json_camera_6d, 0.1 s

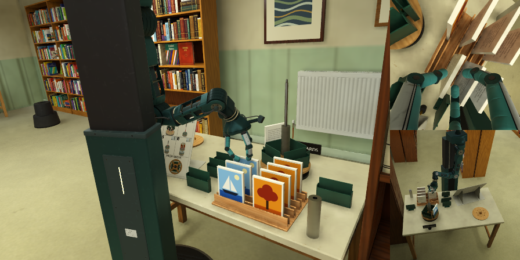R 184 96 1060, 28 95 15, -62 29 -73, 35, tips 0 -26 152, 22 13 152, -22 13 152. Base. Camera 1333, -8 -94 -32
{"arm": {"position": [0.184, 0.096, 1.060], "rotation": [0.734, -0.110, -0.671, -0.621, 0.293, -0.727], "gripper": 0.035, "thumb": [0.000, -0.026, 0.152], "index": [0.022, 0.013, 0.152], "middle": [-0.022, 0.013, 0.152]}, "base": [0.000, 0.000, 0.000]}

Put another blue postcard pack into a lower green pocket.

{"arm": {"position": [0.185, 0.107, 1.064], "rotation": [0.733, -0.111, -0.671, -0.621, 0.295, -0.726], "gripper": 0.026, "thumb": [0.000, -0.021, 0.152], "index": [0.018, 0.011, 0.152], "middle": [-0.018, 0.011, 0.152]}, "base": [0.000, 0.000, 0.000]}
